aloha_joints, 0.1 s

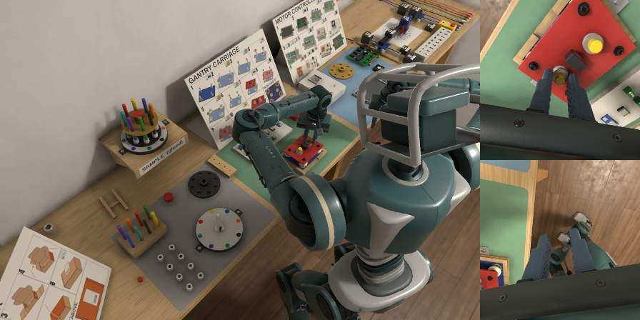R joints 90 67 -89 123 -89 91 -83, 372 -270 969, 0 0 -100, -65 -76 0, 26. L joints 92 7 -100 86 91 -81 43, 443 -37 921, 2 1 -100, 58 81 2, 20. Torso joints 399. Base. Camera -307 538 1946, 58 -23 -78, -37 -93 0
[1.599, 0.123, -1.747, 1.495, 1.594, -1.405, 0.746, 0.18, 1.568, 1.175, -1.556, 2.149, -1.561, 1.583, -1.454, 0.23, 0.399, 0.000, 0.000, 0.000]

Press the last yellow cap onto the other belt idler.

[1.610, 0.130, -1.738, 1.512, 1.601, -1.416, 0.754, 0.36, 1.567, 1.176, -1.556, 2.150, -1.561, 1.583, -1.453, 0.23, 0.399, 0.000, 0.000, 0.000]
